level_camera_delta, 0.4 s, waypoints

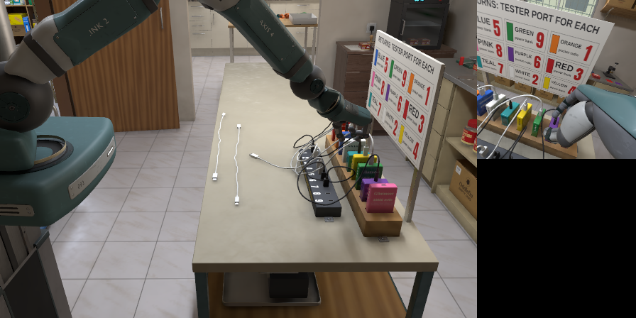R 279 411 923, 10 89 45, 99 -4 -13, 13, tips 15 27 124, 15 66 125, 6 44 75. Base. Camera 639, -1 45 89, 100 1 0

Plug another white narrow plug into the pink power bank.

R354526503514499500499t500499500i500500500m500500500 B500500500
